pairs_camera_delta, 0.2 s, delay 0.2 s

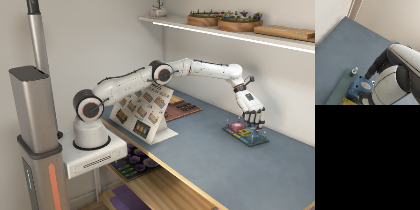R 493 110 1597, 10 91 40, 45 32 -83, 21, tips 21 37 177, 21 95 178, 9 63 89, -14 60 80, -31 59 72. Base. Camera 799, -1 -92 -38

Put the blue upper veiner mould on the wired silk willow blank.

position x=+2 y=+11 z=+5 rotation rx=+0.0 ry=+0.6 rz=-0.4 grip=-15 thumb thumb_x=+1 thumb_y=+8 thumb_z=-1 index index_x=+1 index_y=-7 index_z=-1 middle middle_x=+0 middle_y=+0 middle_z=+0 ring ring_x=+0 ring_y=+0 ring_z=+0 little little_x=+1 little_y=+0 little_z=+0 | base forward=+0 left=+0 turn_left=+0.0
